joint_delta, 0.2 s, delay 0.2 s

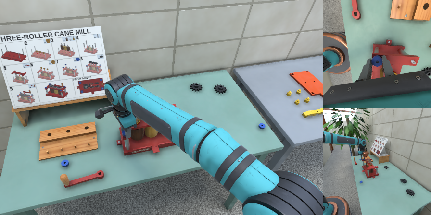R joints -1 -2 104 0 78 99, 636 9 136, 0 0 -100, 99 -13 0, 28. Camera 127 289 869, 51 -47 -72, -65 -76 4

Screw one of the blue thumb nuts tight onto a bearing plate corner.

R499500500501500665494
